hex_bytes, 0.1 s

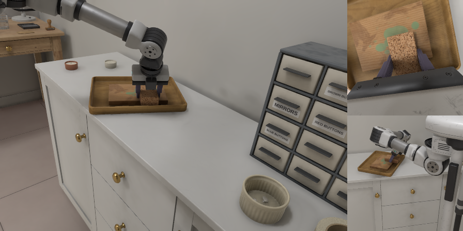R -54 386 814, -7 89 45, 99 -1 17, 57. Camera 427, 4 49 87, 100 -9 0

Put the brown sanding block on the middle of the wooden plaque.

8118017DE80080080092F
